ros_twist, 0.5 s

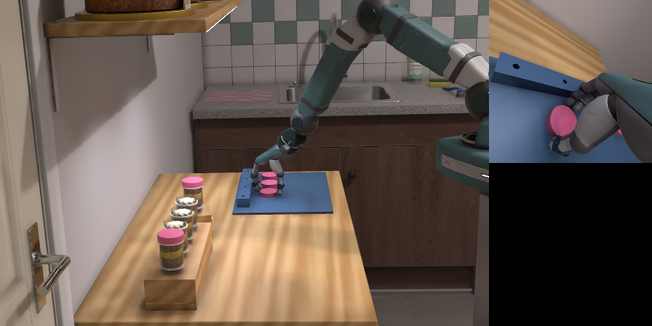R 363 -538 28, 0 0 -100, 47 -88 1, 58, tips 15 10 124, 21 83 126, 4 83 125. Base. Camera 1238 1236 643, -40 -88 -26, -91 42 -3

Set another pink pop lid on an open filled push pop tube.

twist: {linear: {x: 0.000, y: -0.001, z: -0.008}, angular: {x: 0.00, y: 0.00, z: 0.00}}
gripper: {position: 0.049}
thumb: {thumb_x: 0.000, thumb_y: 0.010, thumb_z: 0.000}
index: {index_x: 0.000, index_y: -0.010, index_z: 0.000}
middle: {middle_x: 0.000, middle_y: -0.010, middle_z: -0.002}
cmd_vel: {linear: {x: 0.000, y: 0.000}, angular: {z: 0.000}}
